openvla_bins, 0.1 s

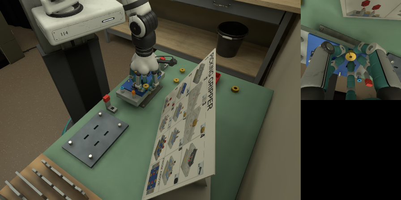R -18 -60 806, 1 68 73, -90 33 -29, 30, tips 0 -23 146, 22 -7 147, 14 19 147, -13 19 147, -22 -7 147. Base. Camera 636, -2 -68 -73

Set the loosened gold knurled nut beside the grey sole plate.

128 128 128 129 151 153 43 128 129 128 126 128 128 126 126 128 130 126 128 131 129 128 128 128 128
